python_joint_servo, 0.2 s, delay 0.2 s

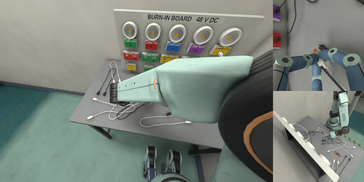R joints -51 13 116 117 -71 137, 389 187 869, 52 -53 -67, -45 50 -74, 6, tips 0 -8 141, 13 3 144, -12 3 144. Torso joints 87. Base. Head 10 54. Camera 73 222 1324, 59 10 -80, 17 -99 0
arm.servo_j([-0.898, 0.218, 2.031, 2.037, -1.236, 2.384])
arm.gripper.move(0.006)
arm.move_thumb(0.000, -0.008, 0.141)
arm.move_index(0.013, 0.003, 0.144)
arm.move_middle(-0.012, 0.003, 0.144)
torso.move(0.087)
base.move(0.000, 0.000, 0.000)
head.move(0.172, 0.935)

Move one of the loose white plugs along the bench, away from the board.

arm.servo_j([-0.896, 0.241, 2.084, 2.189, -1.300, 2.576])
arm.gripper.move(0.000)
arm.move_thumb(0.000, -0.004, 0.139)
arm.move_index(-0.004, -0.002, 0.134)
arm.move_middle(0.006, -0.002, 0.134)
